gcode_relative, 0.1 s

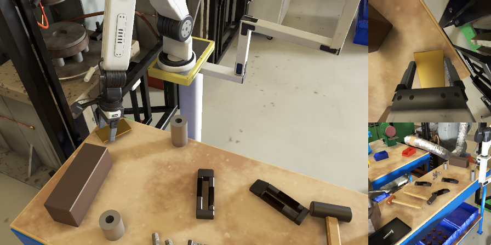R 445 -87 23, 27 -16 -95, -52 -86 0, 59. Camera 950 411 726, -64 -29 -71, -40 91 -2

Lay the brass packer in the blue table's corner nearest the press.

G91 G1 X-0.4 Y0.0 Z-2.2 A0.0 B0.0 C0.0 S49.4
